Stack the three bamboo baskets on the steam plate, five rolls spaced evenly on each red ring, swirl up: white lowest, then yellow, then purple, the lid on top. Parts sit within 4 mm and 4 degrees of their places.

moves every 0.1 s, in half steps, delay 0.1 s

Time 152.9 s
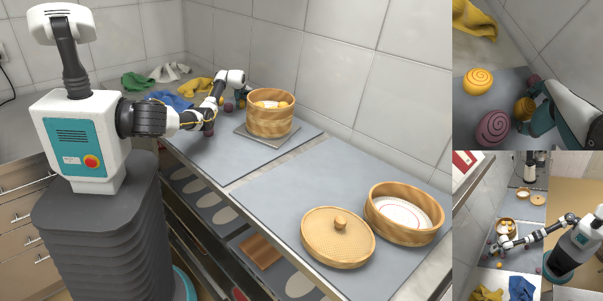C536 R518682609504600508536491593049t515515624i524579625m507579625r490540566l479539559e472652513

Rt500504500i500495500m500495500
Ri500495500m500495500
Rt500501500i499500500m500499500
Rt500506499i499499500m500498499r500500498l500500499
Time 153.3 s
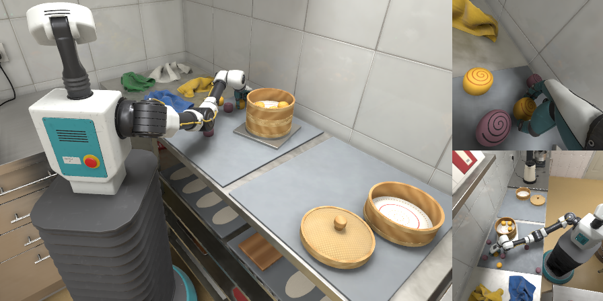C536 R518683609504600508536491593044t515516624i524575625m507575626r490540566l479539559e472652513

Rr500500497l500500497
R499494499t500507499i500497499m500497499
R499482499i500496500r500500497l501500498
R497466497r500500497l501501498
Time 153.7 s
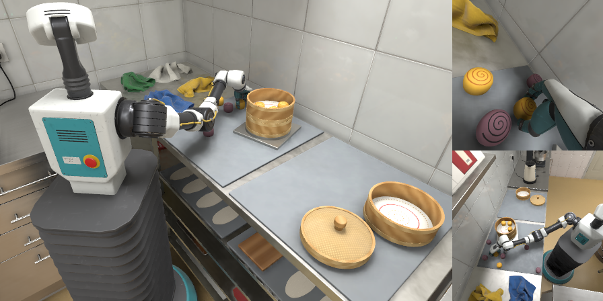C536 R518682609504600508536491593042t515518624i524575625m507575625r490540563l479539557e472651513

R497438497500502500500l500501498
R497416497500504500500
R499400496500508500500m499496500r500501498l500501498
R500402492500512500500
